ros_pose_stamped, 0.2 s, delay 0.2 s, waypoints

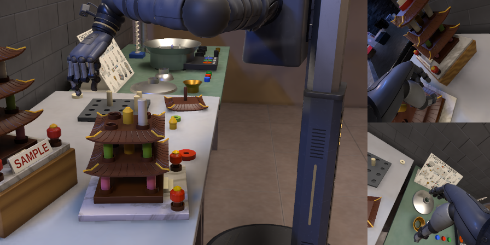R 438 -319 316, 0 0 -100, 100 5 0, 96, tips 15 -12 123, 21 106 124, 4 106 125, -13 107 122, -28 104 102. L 401 505 231, -1 -3 -100, -30 -95 3, 18, tips 15 -24 124, 15 -70 125, 7 -43 74, -10 -40 66, -21 -39 60. Base. Camera -232 1452 540, 35 -87 -34, -93 -37 0
right_pose: {position: {x: 0.4378, y: -0.3189, z: 0.3163}, orientation: {x: 0.689, y: 0.725, z: 0.001, w: 0.000}}
right_gripper: {position: 0.0960}
right_thumb: {thumb_x: 0.0150, thumb_y: -0.0120, thumb_z: 0.1231}
right_index: {index_x: 0.0211, index_y: 0.1056, index_z: 0.1242}
right_middle: {middle_x: 0.0040, middle_y: 0.1063, middle_z: 0.1253}
right_ring: {ring_x: -0.0125, ring_y: 0.1067, ring_z: 0.1216}
right_little: {little_x: -0.0281, little_y: 0.1044, little_z: 0.1022}
left_pose: {position: {x: 0.4010, y: 0.5053, z: 0.2309}, orientation: {x: 0.988, y: -0.152, z: -0.001, w: 0.013}}
left_gripper: {position: 0.0178}
left_thumb: {thumb_x: 0.0146, thumb_y: -0.0237, thumb_z: 0.1241}
left_index: {index_x: 0.0153, index_y: -0.0701, index_z: 0.1254}
left_middle: {middle_x: 0.0067, middle_y: -0.0429, middle_z: 0.0735}
left_ring: {ring_x: -0.0098, ring_y: -0.0401, ring_z: 0.0658}
left_little: {little_x: -0.0213, little_y: -0.0392, little_z: 0.0595}
base: {forward: 0.0000, left: 0.0000, turn_left: 0.000}

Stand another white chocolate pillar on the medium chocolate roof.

right_pose: {position: {x: 0.4375, y: -0.3191, z: 0.3164}, orientation: {x: 0.689, y: 0.725, z: 0.001, w: 0.000}}
left_pose: {position: {x: 0.4358, y: 0.4704, z: 0.2252}, orientation: {x: 0.973, y: -0.230, z: 0.004, w: 0.015}}
left_gripper: {position: 0.0180}
left_thumb: {thumb_x: 0.0148, thumb_y: -0.0234, thumb_z: 0.1241}
left_index: {index_x: 0.0145, index_y: -0.0699, index_z: 0.1253}
left_middle: {middle_x: 0.0066, middle_y: -0.0430, middle_z: 0.0737}
left_ring: {ring_x: -0.0099, ring_y: -0.0394, ring_z: 0.0656}
left_little: {little_x: -0.0211, little_y: -0.0392, little_z: 0.0595}
base: {forward: -0.0002, left: 0.0001, turn_left: 0.000}
